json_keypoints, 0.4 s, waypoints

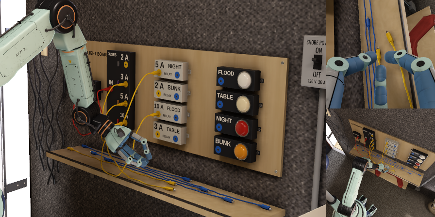R 539 27 99, 61 -52 -59, -46 37 -81, 15, tips 0 -15 147, 13 8 147, -14 8 147. Base. Camera -320 -1475 583, 52 84 -18, 85 -52 2
{"arm": {"points": [465.7, 89.8, 170.5, 547.3, 20.7, 113.3, 531.3, 33.6, 85.5], "thumb": [0.0, -14.8, 146.7], "index": [13.2, 7.7, 146.9], "middle": [-13.5, 8.0, 146.9]}, "base": [0.0, 0.0, 0.000]}

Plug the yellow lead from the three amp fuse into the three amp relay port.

{"arm": {"points": [503.6, 54.7, 121.9, 578.3, -19.9, 62.3, 563.4, -5.2, 35.1], "thumb": [0.0, -14.1, 146.3], "index": [13.5, 7.2, 146.9], "middle": [-13.2, 7.9, 146.8]}, "base": [0.1, 0.0, 0.000]}
